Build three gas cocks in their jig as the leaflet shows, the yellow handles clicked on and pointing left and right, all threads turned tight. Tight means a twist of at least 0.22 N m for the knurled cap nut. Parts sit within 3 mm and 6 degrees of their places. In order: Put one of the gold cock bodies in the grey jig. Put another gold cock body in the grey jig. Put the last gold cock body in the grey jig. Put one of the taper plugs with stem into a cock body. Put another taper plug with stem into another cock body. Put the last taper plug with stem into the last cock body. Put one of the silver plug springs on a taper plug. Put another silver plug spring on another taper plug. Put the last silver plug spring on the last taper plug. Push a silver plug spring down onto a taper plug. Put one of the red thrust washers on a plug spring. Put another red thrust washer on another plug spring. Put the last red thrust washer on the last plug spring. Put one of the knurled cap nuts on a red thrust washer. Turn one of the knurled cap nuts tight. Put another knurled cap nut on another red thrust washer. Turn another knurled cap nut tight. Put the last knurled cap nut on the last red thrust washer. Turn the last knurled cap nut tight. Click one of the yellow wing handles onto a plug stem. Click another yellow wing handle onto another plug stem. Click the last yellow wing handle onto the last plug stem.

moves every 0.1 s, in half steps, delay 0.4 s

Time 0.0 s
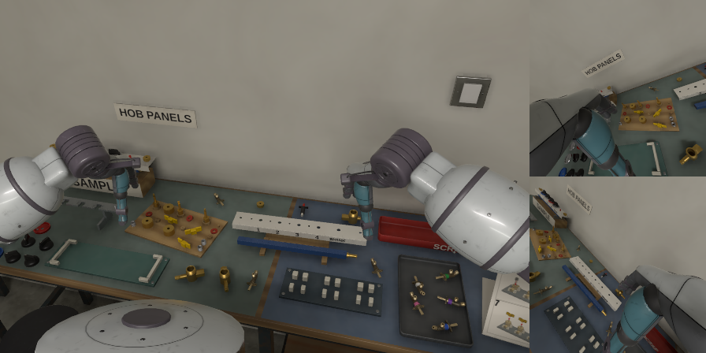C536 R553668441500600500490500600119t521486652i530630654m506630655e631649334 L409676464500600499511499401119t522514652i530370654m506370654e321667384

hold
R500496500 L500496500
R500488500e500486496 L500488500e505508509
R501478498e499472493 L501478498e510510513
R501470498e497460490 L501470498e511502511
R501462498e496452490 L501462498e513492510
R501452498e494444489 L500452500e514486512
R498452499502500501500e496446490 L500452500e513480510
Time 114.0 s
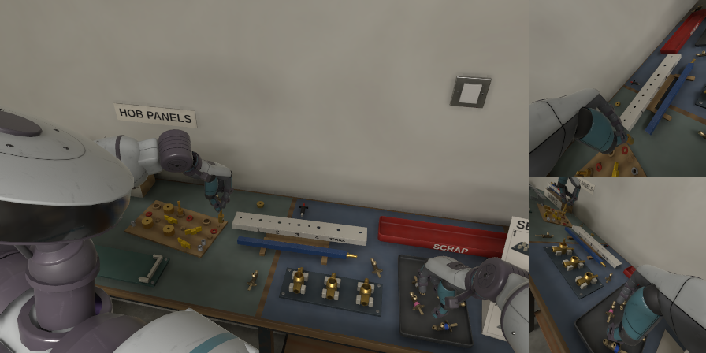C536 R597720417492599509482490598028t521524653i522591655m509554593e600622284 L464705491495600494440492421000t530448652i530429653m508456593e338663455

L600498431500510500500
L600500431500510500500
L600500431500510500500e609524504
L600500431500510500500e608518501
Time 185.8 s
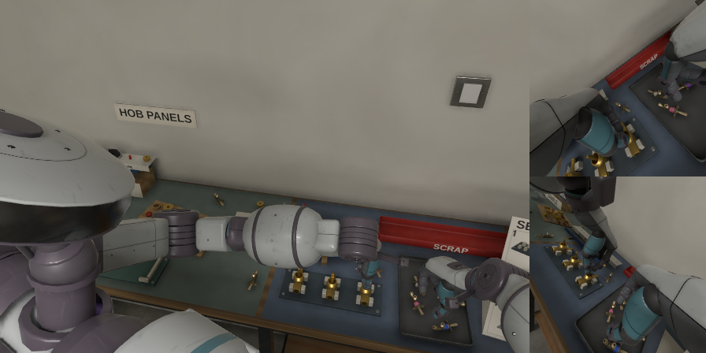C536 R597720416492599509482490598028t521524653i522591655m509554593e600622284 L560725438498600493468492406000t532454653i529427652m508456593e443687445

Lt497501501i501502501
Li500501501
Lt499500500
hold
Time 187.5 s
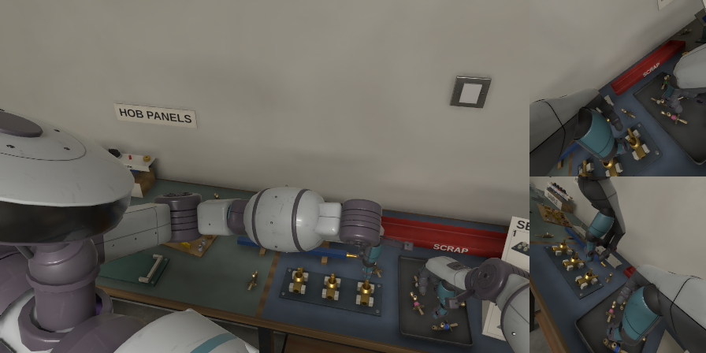C536 R597720416492599509482490598028t521524653i522591655m509554593e600622284 L560713438498600493468492405003t528462654i529423655m508456593e445678450

Lt497521503i498475504m501497500
Lt495538501i495460501m501494501
Lt494542497i493458496m501492499
Lt496533495i494471494m500493500
hold
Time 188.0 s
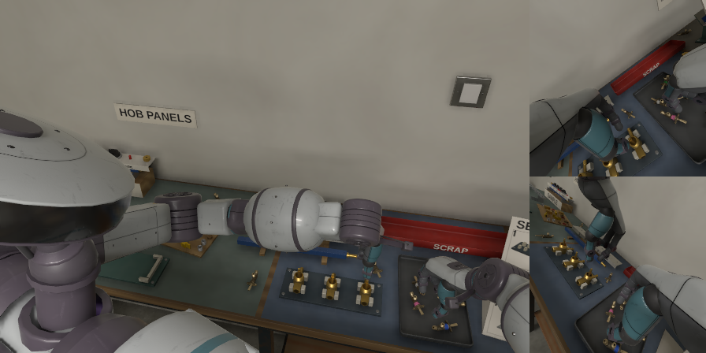C536 R597720416492599509482490598028t521524653i522591655m509554593e600622284 L560713438498600493468492406004t528463654i529421655m508456593e445678450

hold
Lm500499500
hold
hold
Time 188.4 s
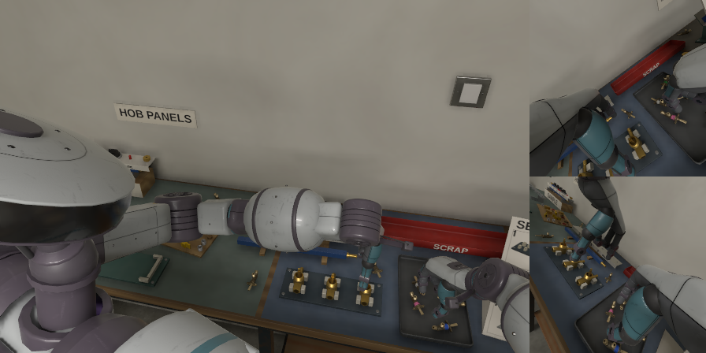C536 R597720416492599509482490598028t521524653i522591655m509554593e600622284 L560713438498600493468492406075t522506654i523375654m509448592e445678450

L476500512500510500500t500495502i500506502
L449500524500522500500t500491502i500511502
L419500540500534500500t500488501i500513501
L400498548501542498500t500489500i500512500e367488556
L390500552501544498500t500491500i500510500e350482555
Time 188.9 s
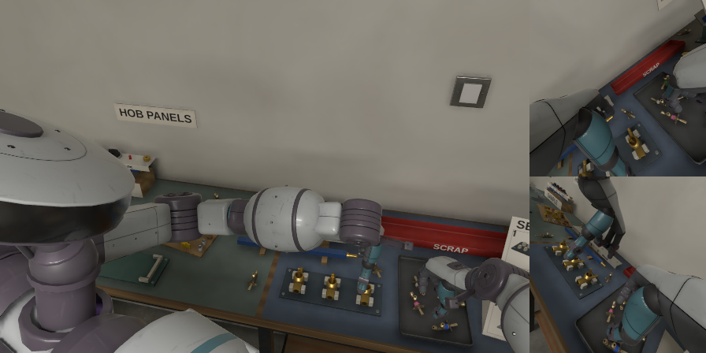C536 R597720416492599509482490598028t521524653i522591655m509554593e600622284 L560713438498600493468492406086t521514652i522370653m508446593e445678450

L390500552501546498500i500511500e345478547
L390502552500546500500t500498498i500511495e343476535
L392500553500546500500t500495499i501511489e343468524
L392500553500546500500t500492500i502510485e345464514
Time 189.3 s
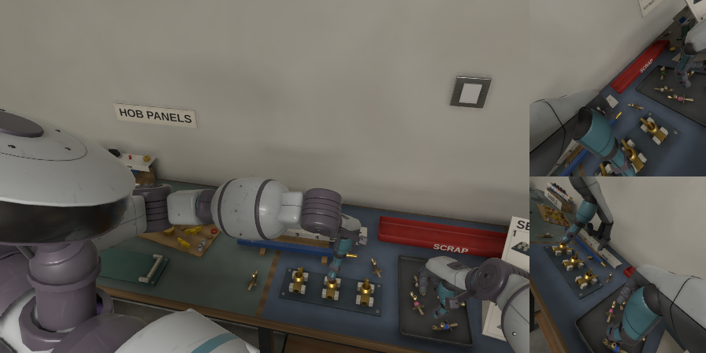C536 R597720417492599509482490598028t521524653i522591655m509554593e600622284 L542712446496600495445494417064t521500655i522386654m508446593e425678459

L390502552499548497500t500491499i502509486e349460505
L390502552499548497500t500490493i502509491e354454498
L389500554498546499500t502488485i502510496
L391500555498546499500t502489482i501510499
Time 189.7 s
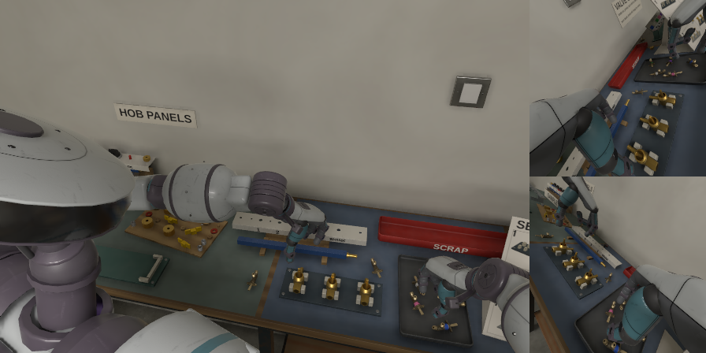C536 R597720416492599509482489598028t521524653i522591655m509554593e600622284 L520712456496600498421495439051t522495653i522401647m508446593e393672467

L391500555498546499500t502491486i501506500
L390502552499546497500t501491493i501504500
L389502554499546497500t500490498i500501500
L391502555498546499500
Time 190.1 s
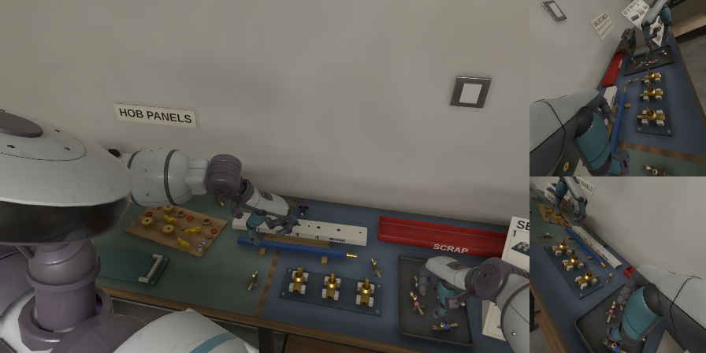C536 R597720417492599509482490598028t521524653i522591655m509554593e600622284 L497712467496600500405496469031t523481644i525413636m508446593e364663466

L391500555498546499500t500496500
L392506553496546498500t500498500
L397518551496544498500e460480481
L418550542497536501500t500501499i500502499e481496488
